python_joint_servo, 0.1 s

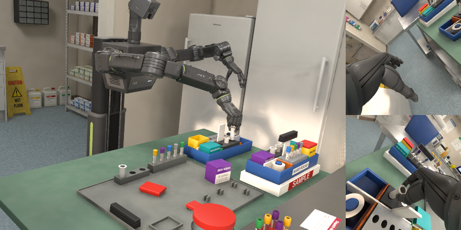R joints 98 12 -111 73 62 -64 83, 657 -29 110, 4 -1 -100, 98 -18 4, 8, tips 13 24 104, 13 51 106, 5 38 53, -8 35 47, -18 35 43. L joints 128 87 -113 123 78 -72 38, 456 359 229, 0 0 -100, -100 0 0, 81, tips 13 10 103, 18 -89 104, 3 -90 105, -11 -90 102, -24 -88 86. Torso joints 727. Base. Camera 1240 -1399 552, -53 81 -27, 82 57 9
right.servo_j([1.703, 0.210, -1.931, 1.268, 1.089, -1.112, 1.448])
right.gripper.move(0.008)
right.move_thumb(0.013, 0.024, 0.104)
right.move_index(0.013, 0.051, 0.106)
right.move_middle(0.005, 0.038, 0.053)
right.move_ring(-0.008, 0.035, 0.047)
right.move_little(-0.018, 0.035, 0.043)
left.servo_j([2.238, 1.521, -1.974, 2.143, 1.357, -1.251, 0.656])
left.gripper.move(0.081)
left.move_thumb(0.013, 0.010, 0.103)
left.move_index(0.018, -0.089, 0.104)
left.move_middle(0.003, -0.090, 0.105)
left.move_ring(-0.011, -0.090, 0.102)
left.move_little(-0.024, -0.088, 0.086)
torso.move(0.727)
base.move(0.000, 0.000, 0.000)

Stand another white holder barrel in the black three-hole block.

right.servo_j([1.676, 0.207, -1.941, 1.263, 1.061, -1.096, 1.468])
right.gripper.move(0.000)
right.move_thumb(0.014, 0.037, 0.101)
right.move_index(0.015, 0.038, 0.102)
right.move_ring(-0.008, 0.034, 0.048)
